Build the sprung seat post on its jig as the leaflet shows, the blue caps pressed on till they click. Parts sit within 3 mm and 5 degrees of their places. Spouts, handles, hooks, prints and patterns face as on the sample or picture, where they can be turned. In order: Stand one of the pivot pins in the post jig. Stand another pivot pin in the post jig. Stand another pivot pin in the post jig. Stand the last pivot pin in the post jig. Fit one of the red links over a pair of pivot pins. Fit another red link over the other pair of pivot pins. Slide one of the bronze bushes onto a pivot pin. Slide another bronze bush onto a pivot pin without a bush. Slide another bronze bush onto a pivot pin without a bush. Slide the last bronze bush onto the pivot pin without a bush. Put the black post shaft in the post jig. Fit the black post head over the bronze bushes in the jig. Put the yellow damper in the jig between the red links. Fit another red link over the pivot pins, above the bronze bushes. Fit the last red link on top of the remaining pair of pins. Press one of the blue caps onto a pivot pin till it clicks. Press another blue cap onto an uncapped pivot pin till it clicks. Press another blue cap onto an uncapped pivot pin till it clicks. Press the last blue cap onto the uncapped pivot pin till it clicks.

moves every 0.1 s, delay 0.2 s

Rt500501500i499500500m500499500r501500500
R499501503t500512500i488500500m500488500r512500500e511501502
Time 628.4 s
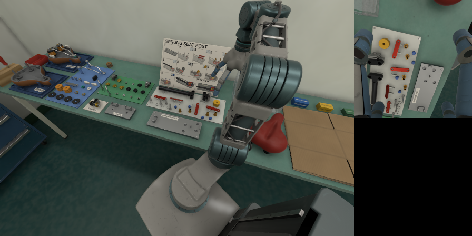C553 R559606378500600500423500436161t500407658i593500658m500593658r407500658e545549310

R494503506e524504504
R490506507t500511499i489500499m500489499r511500499e524506506
R487508508t500511499i490500499m500490499r510500499e515507508
R483510511t500512500i489500500m500489500r511500500
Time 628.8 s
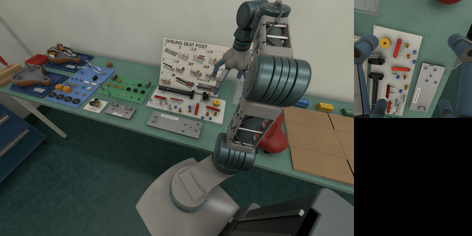C553 R557606380500600500423500436143t500419658i581500658m500581658r419500658e552551311

R483510512t500512500i488500500m500488500r512500500
R489507507t500513500i488500500m500488500r512500500
Rt500512500i488500500m500488500r512500500
Rt500512500i488500500m500488500r512500500
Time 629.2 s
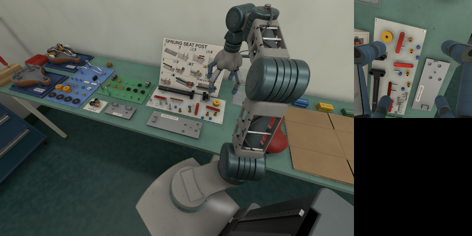C553 R551610384500600500423500436115t500434657i568500658m500568658r432500658e555554316

Rt500512500i488500500m500488500r512500500
Rt500512500i488500500m500488500r512500500
Rt500512500i488500500m500488500r512500500
Rt500512500i488500500m500488500r512500500
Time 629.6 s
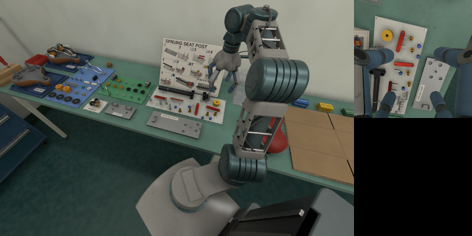C553 R551610384500600500423500436089t500448657i556500658m500556658r444500658e555554315

R500500501t500512500i488500500m500488500r512500500
R496502503500501500500t500512500i488500500m500488500r512500500
R480509509499507502500t500512500i487500500m500487500r513500500
R455521519498516504500t500512500i487500500m500487500r513500500
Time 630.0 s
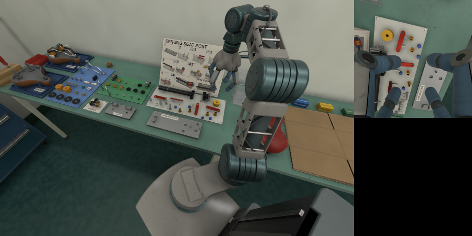C553 R550610385500600500423500436056t500465658i540500658m500540658r460500658e555554316

R429535528498525505500t500512500i487500500m500487500r513500500
R412546528497532503500t500505500i487500500m500487500r513500500
R406552521497535500500t500504500i494500500m500494500r506500500e457507534
R411553513499535497500i494500500m500495500r505500500e452505529
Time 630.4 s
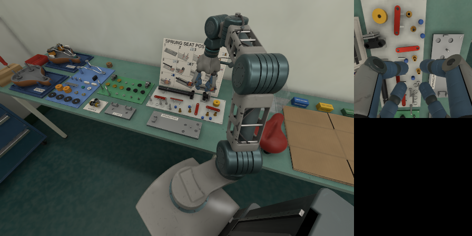C553 R529621393494600498409494459030t500478658i527500658m500527658r473500658e549555323

R427546505501531495500t500507497i493500496m500493496r507500496e455503521
R449535499503523495500t500501499i498500499m500497499r503500499e465504513
R471521498503514497500t500499500m500499500r501500500
R488509498i502500502
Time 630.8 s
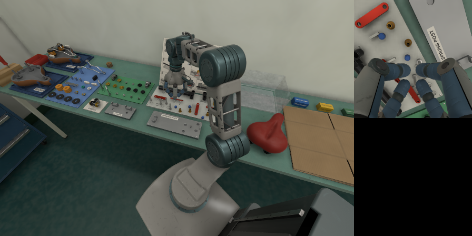C553 R495642397498600498400498505017t500483656i518500656m500519656r481500656e530558336

R497501500501501500500t500499501i501500501m500501501r499500501
hold
hold
R502509499
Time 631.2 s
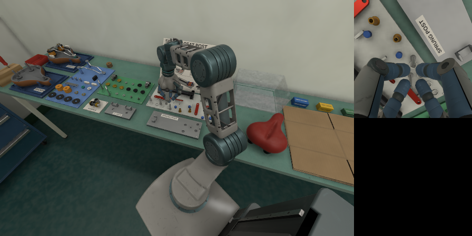C553 R490646397500600500401500514020t500480657i520500657m500519657r481500657e525559338

R502519499
R501525499
R501525499
R501520499
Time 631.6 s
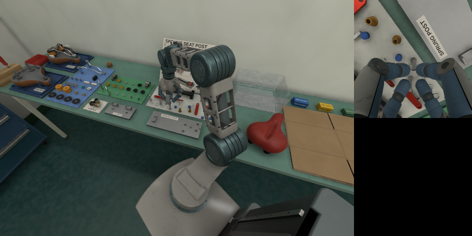C553 R490651397500600500401500513020t500481657i520500657m500520657r480500657e524559339

R500514500
R500507500
hold
hold
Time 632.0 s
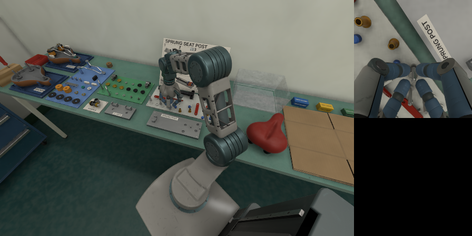C553 R490659397500600500401500513020t500481657i520500657m500520657r480500657e523561341

hold
Rt500505500i495500500m500495500r505500500
hold
Rt500505500i495500500m500495500r505500500
Rt500505500i495500500m500495500r505500500
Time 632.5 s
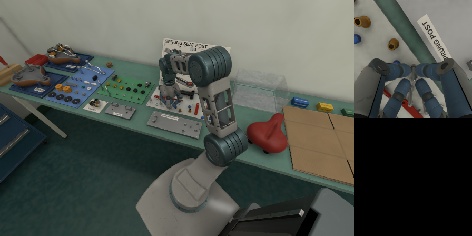C553 R490659397500600500401500513014t500484657i517500657m500517658r484500658e523561341

Rt500505500i495500500m500495500r505500500
Rt500505500i495500500m500495500r505500500
Rt500501500i495500500m500499500r506500500
Rt500503499i496500498m500495498r504500498
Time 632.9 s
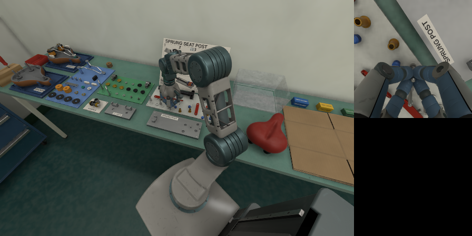C553 R490659397500600500401500513006t500488658i513500658m500513658r487500658e523561341

Rt500508495i490500493m500488493r511500493
Rt500512493i483500489m500482489r517500489
R500498499t500512493i482500489m500481488r519500488
R503487496r518500489
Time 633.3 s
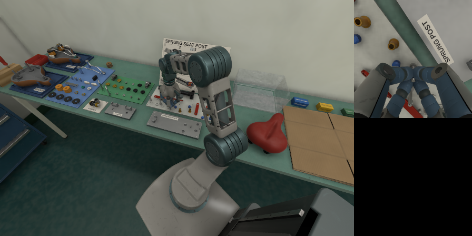C553 R490659397500600500401500513002t500490657i511500657m500511658r489500657e523561341

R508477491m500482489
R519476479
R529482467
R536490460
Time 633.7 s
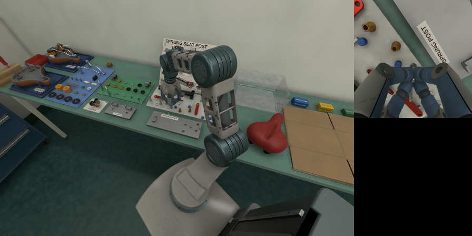C553 R493652394500600500401500513002t500490657i511500657m500511657r490500657e525559338

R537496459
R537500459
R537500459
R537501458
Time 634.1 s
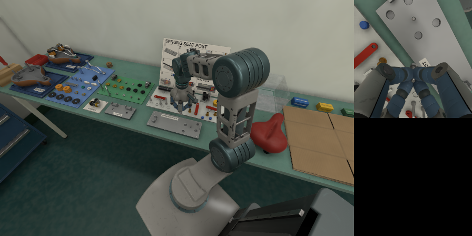C553 R510649375500600501401499513002t500490657i511500657m500511657r490500657e539552317

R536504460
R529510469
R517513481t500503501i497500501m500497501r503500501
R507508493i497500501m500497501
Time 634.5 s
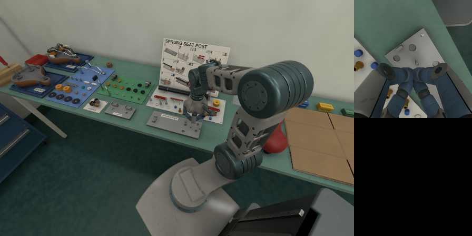C553 R523650360499600501401499513000t500491657i509500656m500510656r491500657e547550304

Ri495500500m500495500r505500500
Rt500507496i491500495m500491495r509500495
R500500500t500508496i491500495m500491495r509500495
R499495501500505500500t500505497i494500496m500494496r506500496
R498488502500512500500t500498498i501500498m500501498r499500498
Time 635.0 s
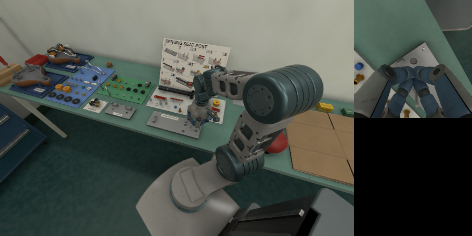C553 R526653357500600500401500513002t500490659i511500659m500511659r489500659e549549300

R495485505500517500500t500492499i507500499m500507499r493500499
R493487508500518500500t500491499i508500499m500508499r492500499
R490491511500518500500t500494500
R488494512500518500500
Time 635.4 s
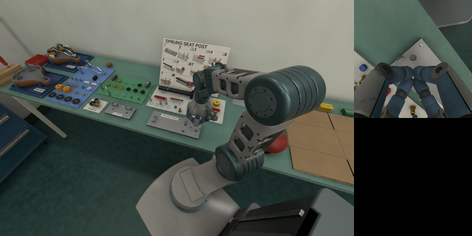C553 R525649358500600500404500528007t500487658i513500658m500513658r487500658e549549299

R487496513500518500500
R487498513500517500500
R488500513500517500500
R488500513500518500500
